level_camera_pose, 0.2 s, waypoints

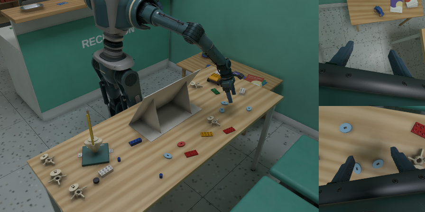R 421 891 1299, 33 93 -15, -41 0 -91, 81. L 0 638 2180, 49 85 19, 37 -1 -93, 78. Base. Camera 1006, 0 59 80, 100 0 0
R605723575533593485459500409081 L500659795549585519537499407078 B500500500

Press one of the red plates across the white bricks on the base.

R602723563530593479445499417081
